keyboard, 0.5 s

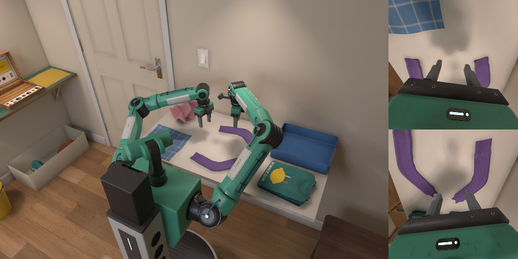R 174 1002 1294, 0 100 -1, 25 1 97, 57. L 5 1058 1374, 2 100 -1, 71 -1 70, 57. Base. Camera 1952, -3 63 78, 100 5 0

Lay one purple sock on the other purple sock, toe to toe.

R> d54 f43 s20 e20 x15 L> d65 f2 w32 i1 j1 x15
